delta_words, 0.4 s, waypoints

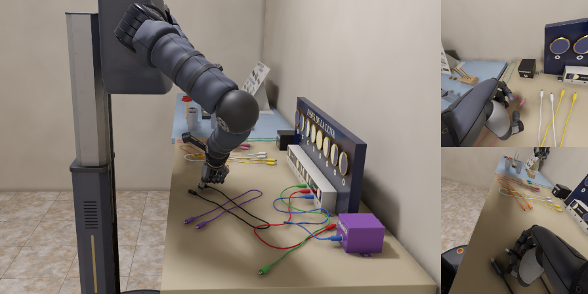R -43 545 1322, -32 94 10, 29 0 96, 1, tips 17 34 107, 19 57 108, 6 43 70, -10 40 62, -21 40 56. L 46 393 1733, 24 94 -25, -72 0 -69, 12, tips 17 -28 106, 18 -66 108, 6 -43 74, -10 -40 66, -21 -39 60. Base. Camera 558, 1 30 96, 100 -2 0

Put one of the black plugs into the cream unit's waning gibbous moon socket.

R right 40 up 20 near 20 tipnear 1 cw 24 close 1t504525481i505477483m500500496r500500496l500500498 L left 1 up 1 open 1t500501501i500500500m500500500l500500500 B500500500
